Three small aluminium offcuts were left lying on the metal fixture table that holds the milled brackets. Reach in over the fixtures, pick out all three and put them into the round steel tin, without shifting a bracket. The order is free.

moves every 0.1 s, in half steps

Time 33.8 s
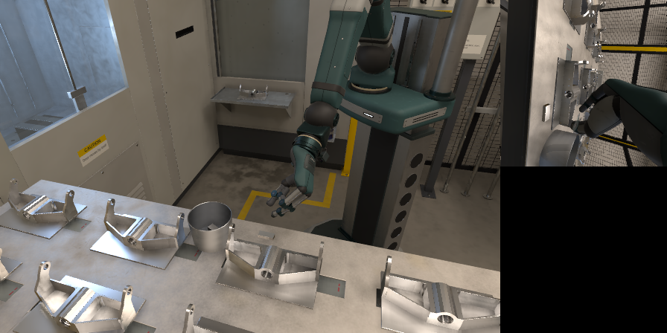C533 R507619389428567483520496402012t515527624i515566626m507543574e563509468

R482566501501506492500t500498500
R484564501501506494500
R489556502
R494548501
R498536500
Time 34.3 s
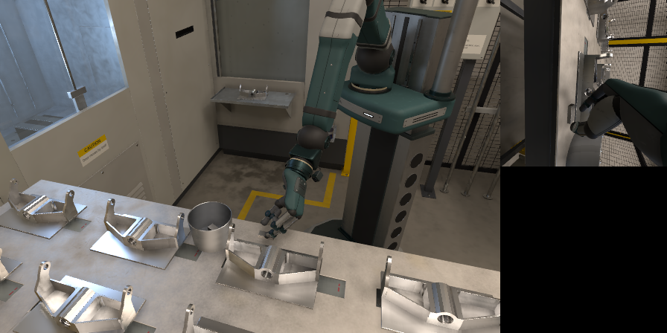C533 R504634389430571486516496401015t515525625i515568626m507543574e557519462

R500524500
R500512500
hold
R500504500
Rt503499500
Rt502505500i500493499
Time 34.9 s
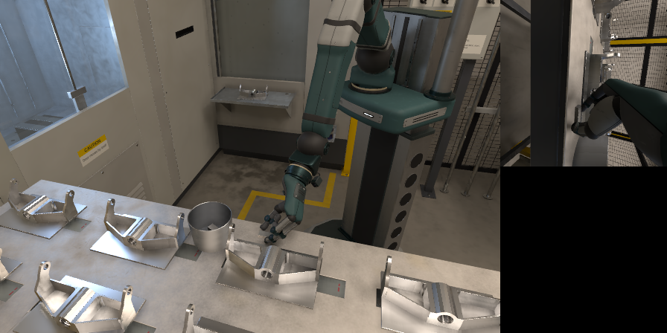C533 R504637389430570486516496401015t513526624i515568626m507543574e556521460

hold
Ri500494500
Rt502505500i500495500
Rt502505500i500495500
Rt502505500i501493500
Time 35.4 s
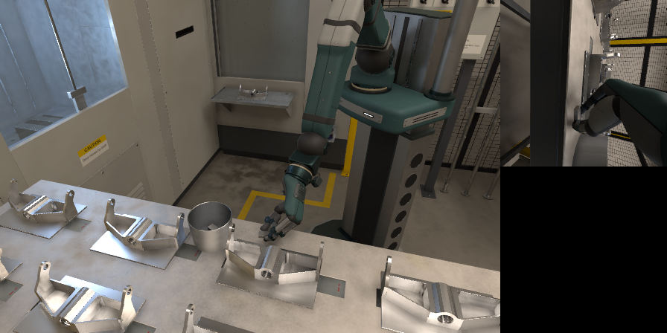C533 R504637389430570486516496401006t513531625i515561626m507543574e556521460

Rt502503499i501496498
Rt502506498i501492497m500500498
Rm500500497
Rt502508498m500500497
Ri501493498m500500497
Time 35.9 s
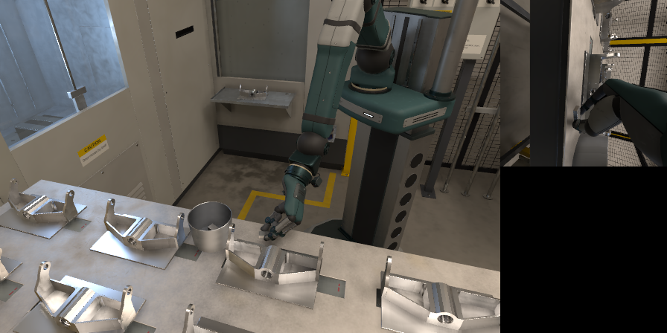C533 R504637389430570486516496401004t513532624i516559625m507543571e556521460

hold
Rm500500497
R500502502
R500494502m500500497
R500482502
R500462500t502506499i501494499m500501498
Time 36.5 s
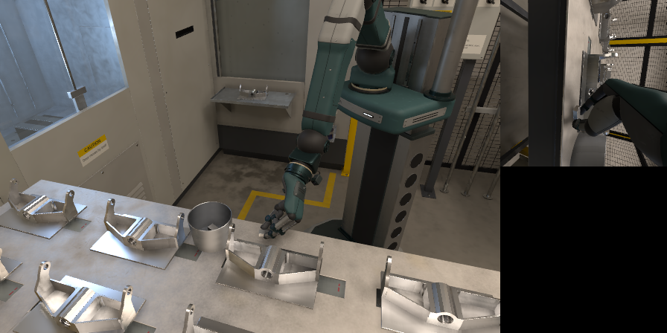C533 R504635389430570486516496401005t514532624i516559625m507544566e557520461

R498446500500502498500t501504499i500496499
R490432500501504496500i501496499m500500501
R480424501501506494500
R468430498500514486500
R460442497500520476500
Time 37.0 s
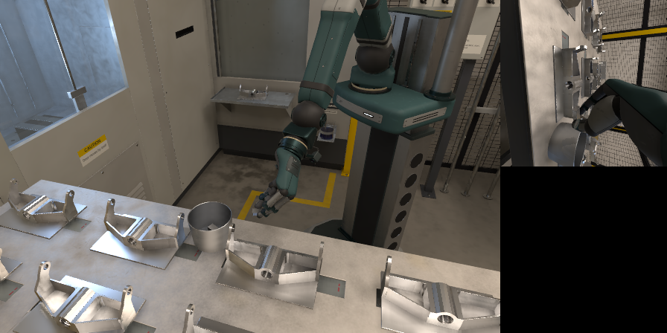C533 R499618389435576491508495400005t514531624i516559626m507544567e560511469

R456458496499526471500
R454468498499526471500
R452478498499526471500
R452484498499528473500
R451490500499528473500
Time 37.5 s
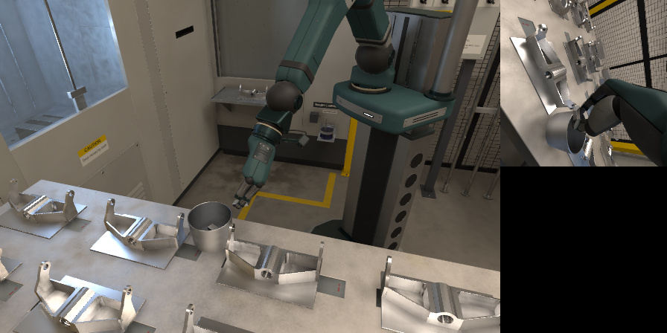C533 R488612389456590503483495401005t514531624i516559626m507544567e557511471

R451496500499528473500
R447500499498528475500
R448502497498528475500
R447502499499526480500
R451502500499524482500
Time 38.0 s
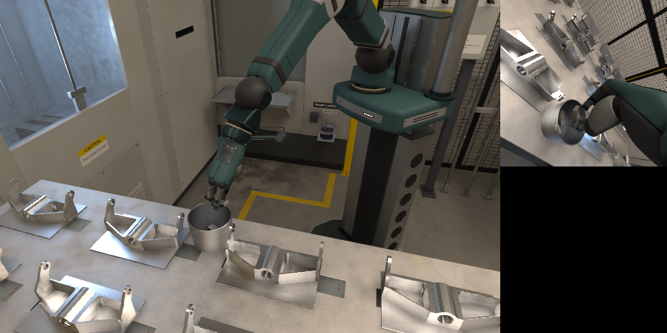C533 R476612388477597511460501409005t514531624i516559626m507544567e550518469

R457502501498520486500
R465502500500514490500
R480502501499508496500
hold
hold
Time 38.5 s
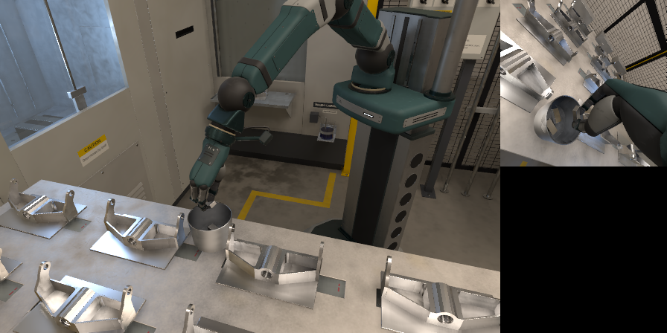C533 R471613388485598512451503413005t514531624i516559626m507544567e545524467

hold
hold
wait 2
R500516500
R500536500502498500500
R500548500
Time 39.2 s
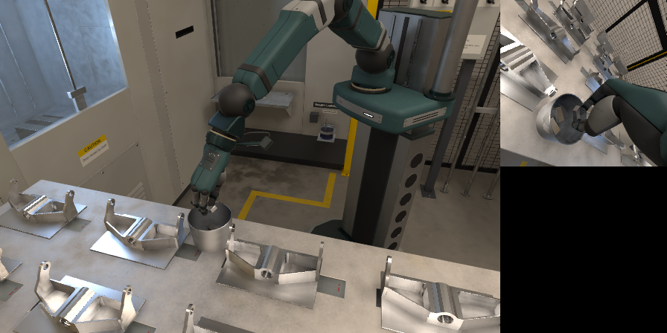C533 R470618388484598513452504412005t514531624i516559626m507544567e545525466

R500550500
R500544500
R500538500
R500528500
R500520500
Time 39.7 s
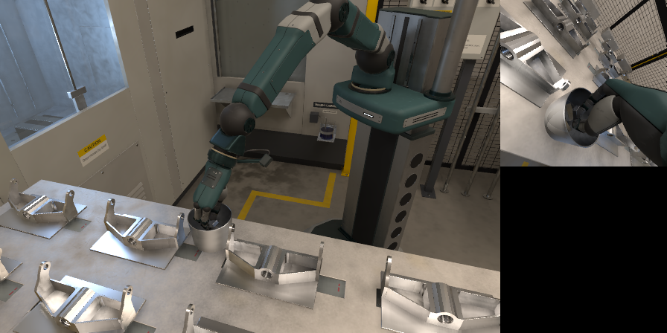C533 R470627388484598513452504412005t514531624i516559626m507544567e543530464

hold
hold
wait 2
R500500502t500504499i500497499m500500501
Rt500501500i500499500
Rt500499500i500501500m500500499
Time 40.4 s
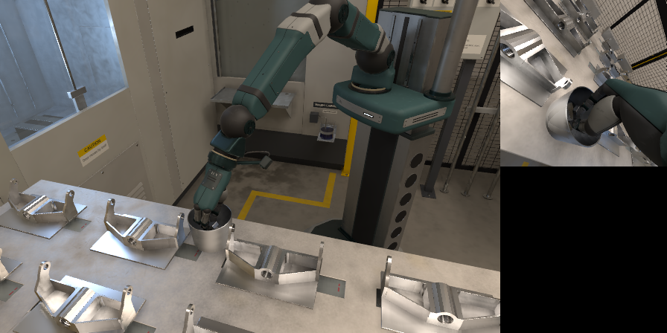C533 R470628389484598513452504412006t514531624i516559626m507544568e542531464

Rt500497500i500503500m500500499
Rt500496500i499507500m500500502
Rt501497500m500499503
Rt501499500m500498504
Rm499499503
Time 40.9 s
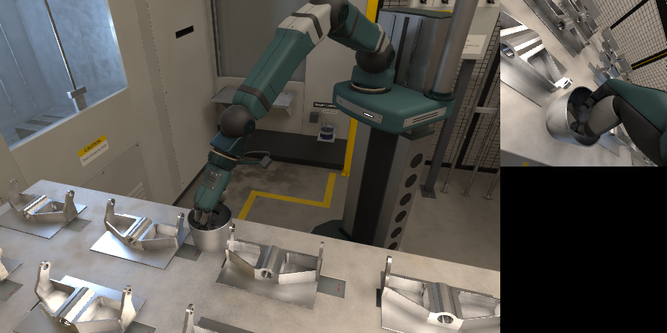C533 R470628389484598513452504412011t515528624i515566626m507542571e542531464

R500496500
R500480500m500501502
R500460500
R502442500m500501502
R500438500
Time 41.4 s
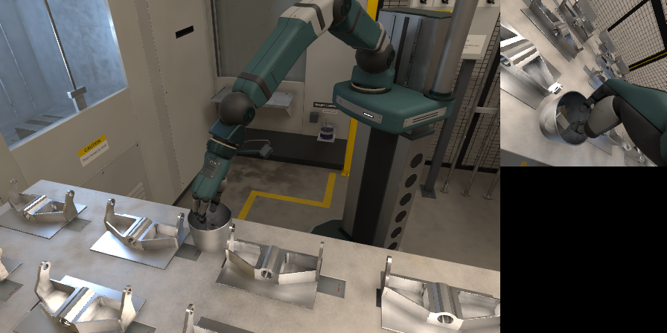C533 R471619389484598513452504412012t515528624i515566626m507543573e544527466

R500458500
hold
hold
R500500500
R500498500500502500500t500495500i500505500
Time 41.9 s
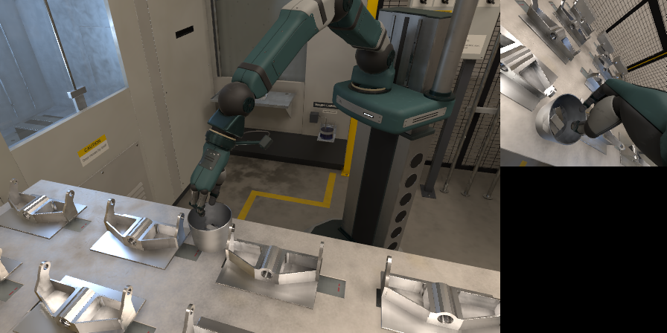C533 R470616388484598513452504412013t515527624i515566626m506543574e545525467

R500488502496508497500t500483500i500517500
R497478506491516492500t500478500i500522500
R494472509488524490500
R494470513484530489500
R491474515482532487500
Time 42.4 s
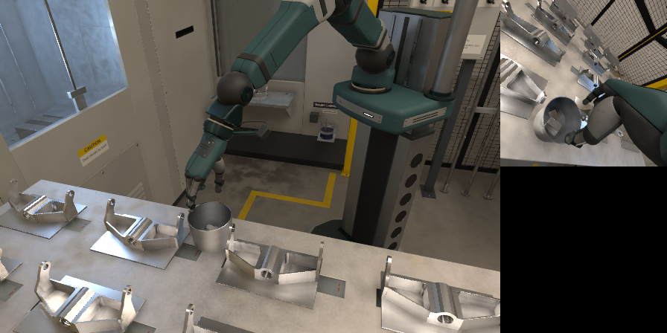C533 R470610390493600505437499422046t515505624i515589626m506543574e545522469

R491474515482532487500
R493478515482532487500
R493478515482532487500
R493480517482532487500
R491480517482530489500
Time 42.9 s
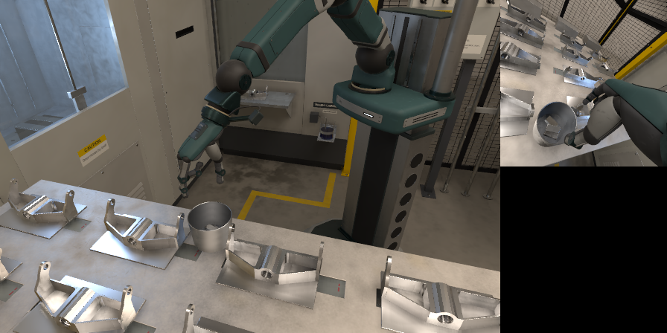C533 R468604393504599488417497444047t515504624i515589626m506543574e546517473

R491480517482530489500
R493478517482530487500
R493476519482530487500
R493478519484528489500
R493480517485522491500
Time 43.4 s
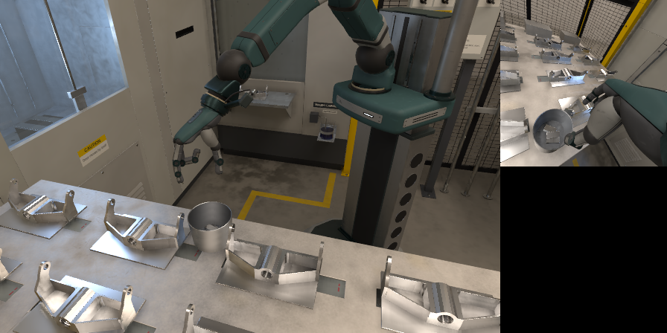C533 R467598397509595471406499467047t515504624i515589626m506543574e548513477

R494484513491516494500
R497490508
R497496504
R500500502500500500500
hold
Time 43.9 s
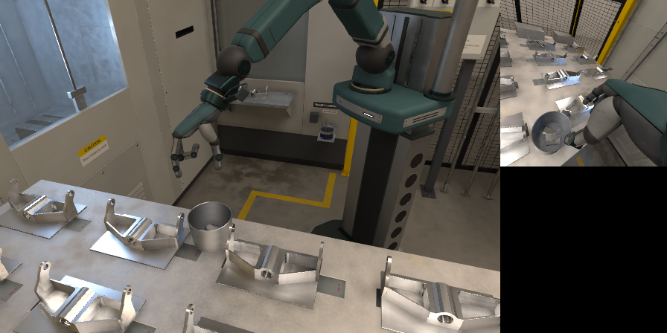C533 R466597398510594468404500472047t515504624i515589626m506543574e549511479

hold
hold
hold
hold
hold
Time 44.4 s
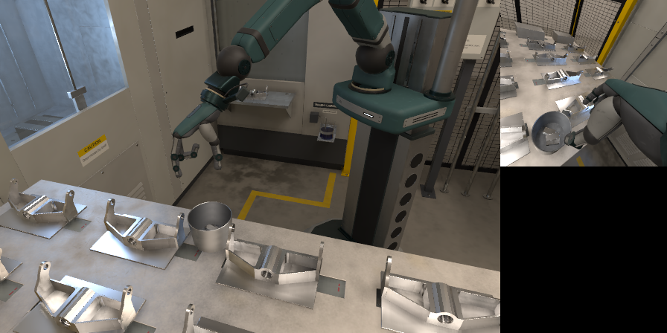C533 R466597398510594468404500472047t515504624i515589626m506543574e549511479

done
